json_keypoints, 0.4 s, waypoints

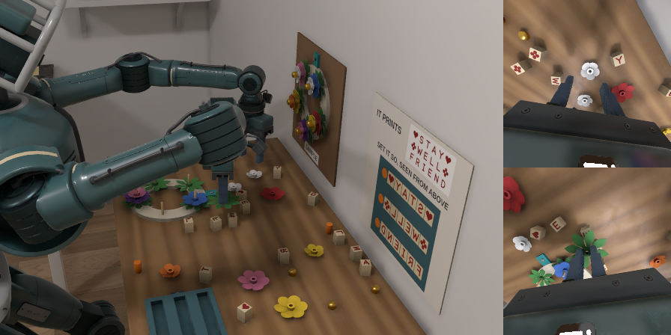R 453 -43 79, 0 0 -100, -40 -92 0, 13. L 609 135 69, 0 0 -100, 38 -93 0, 50. Base. Camera 28 -1060 753, 39 79 -48, 90 -43 1
{"right": {"points": [452.6, -43.0, 198.7, 459.3, -27.7, 78.7, 446.0, -58.4, 78.7]}, "left": {"points": [609.1, 135.2, 189.1, 622.6, 102.5, 69.2, 596.1, 167.6, 69.0]}, "base": [0.0, 0.0, 0.000]}

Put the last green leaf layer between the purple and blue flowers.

{"right": {"points": [336.7, 41.5, 194.8, 344.4, 53.9, 74.8, 328.6, 28.7, 74.9]}, "left": {"points": [619.4, 133.7, 169.5, 632.7, 101.3, 49.5, 605.5, 166.2, 49.5]}, "base": [-0.1, 0.1, 0.000]}
